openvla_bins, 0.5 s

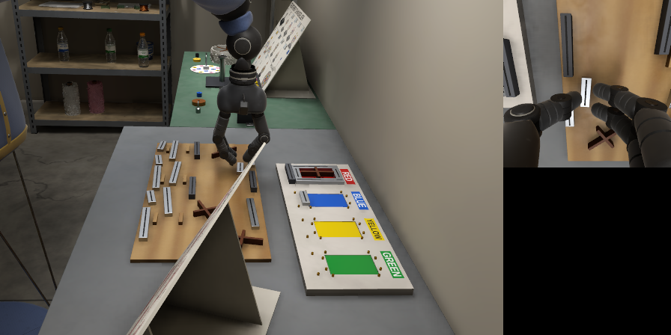R -28 -32 1237, -5 90 44, -100 -4 -3, 13, tips 0 -19 176, 15 17 178, -15 17 178. Base. Camera 561, 4 -90 -43

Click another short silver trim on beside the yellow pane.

128 134 132 128 128 128 7 128 132 128 128 124 128 128 125 128 128 128 128
